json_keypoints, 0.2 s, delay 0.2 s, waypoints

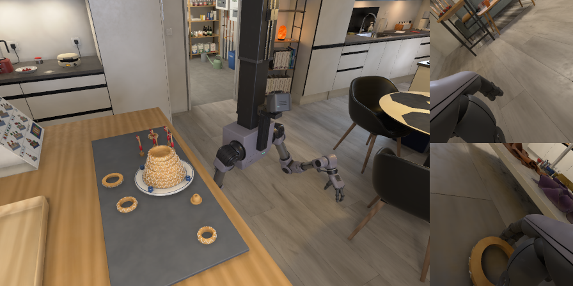R 220 -381 20, 0 0 -100, 40 -92 0, 86, tips 15 -2 125, 25 98 126, 5 99 125, -12 42 57, -27 39 53. L 478 300 458, 0 0 -100, -94 34 0, 96, tips 15 12 123, 26 -103 125, 5 -106 125, -11 -40 66, -27 -38 60. Base. Camera 847 -1078 1583, -62 58 -53, 68 73 1
{"right": {"points": [220.2, -381.0, 140.4, 198.9, -332.4, 20.5, 240.9, -429.4, 20.2], "thumb": [14.9, -2.2, 124.7], "index": [25.2, 98.3, 125.5], "middle": [5.0, 98.6, 125.2], "ring": [-11.6, 41.5, 57.3], "little": [-27.4, 38.5, 53.1]}, "left": {"points": [478.5, 299.8, 578.0, 424.0, 320.2, 458.1, 532.9, 280.4, 457.9], "thumb": [14.7, 12.2, 123.0], "index": [25.7, -103.4, 125.1], "middle": [5.0, -106.5, 125.3], "ring": [-11.3, -39.8, 65.9], "little": [-27.0, -37.6, 59.5]}, "base": [0.0, 0.0, 0.000]}

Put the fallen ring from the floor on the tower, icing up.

{"right": {"points": [227.8, -375.4, 191.2, 208.8, -333.6, 71.4, 245.8, -417.0, 71.1], "thumb": [15.3, 8.8, 126.5], "index": [25.2, 93.1, 126.6], "middle": [5.0, 94.5, 126.0], "ring": [-11.6, 42.4, 55.5], "little": [-27.3, 39.5, 51.2]}, "left": {"points": [478.0, 299.9, 578.0, 423.5, 320.3, 458.1, 532.4, 280.4, 457.9], "thumb": [14.8, 12.3, 122.9], "index": [26.0, -105.5, 124.8], "ring": [-11.5, -39.8, 66.0], "little": [-27.2, -37.2, 60.0]}, "base": [-0.1, 0.1, 0.001]}
